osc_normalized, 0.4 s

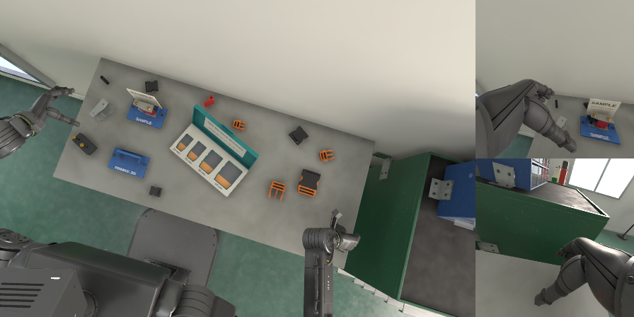R 349 -598 902, 42 -13 -90, -30 -95 -1, 53, tips 13 -5 104, 12 84 105, 5 36 62, -9 34 56, -18 33 50. L 461 271 1062, 29 -51 -81, -86 -50 0, 81, tips 13 10 103, 18 -89 104, 3 -90 105, -11 -90 102, -24 -88 86. Base. Camera 315 -228 1911, 15 2 -99, 27 -96 2

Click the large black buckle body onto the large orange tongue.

[-0.001, -0.005, -0.003, 0.000, 0.000, 0.000, -0.31, 0.000, 0.000, 0.000, 0.000, 0.000, 0.000, 0.000, 0.000, 0.000, 0.000, 0.000, 0.000, 0.000, 0.000, 0.000, -0.003, -0.005, 0.003, 0.000, 0.000, 0.000, -1.00, 0.000, 0.000, 0.000, 0.000, 0.000, 0.000, 0.000, 0.000, 0.000, 0.000, 0.000, 0.000, 0.000, 0.000, 0.000, -0.026, -0.106, -0.338]
